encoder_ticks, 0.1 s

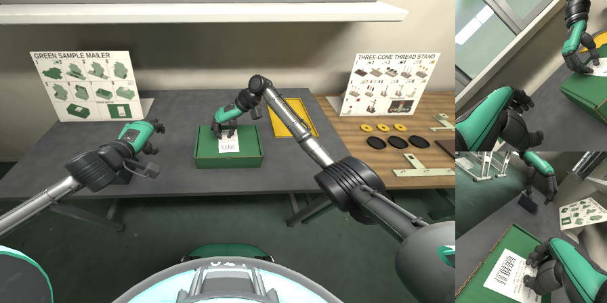R joints 53 11 -38 73 68 -85 -52, 525 12 876, -4 3 -100, 2 100 3, 18, tips 12 30 125, 21 62 125, 4 64 126, -13 63 122, -27 65 109. L joints -13 63 -6 141 1 -48 55, 452 228 932, 50 0 -87, -86 17 -49, 50, tips 15 -15 124, 21 -80 126, 4 -79 125, -12 -79 121, -28 -82 110. Torso joints 262. Base. Head 0 47. Camera 123 0 1307, 60 0 -80, 0 -100 0
2649,2173,1615,2879,2818,1082,1456,18,12,30,125,21,62,125,4,64,126,-13,63,122,-27,65,109,1904,2769,1979,3650,2063,1502,2669,50,15,-15,124,21,-80,126,4,-79,125,-12,-79,121,-28,-82,110,262,0,0,2048,2048,2582

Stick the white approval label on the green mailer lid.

2607,2197,1613,2947,2814,1078,1487,22,16,27,125,21,62,126,4,67,127,-13,63,122,-28,65,109,1908,2769,1978,3650,2064,1501,2668,50,15,-14,124,21,-80,126,4,-79,125,-12,-80,121,-28,-82,109,261,0,0,2048,2048,2581
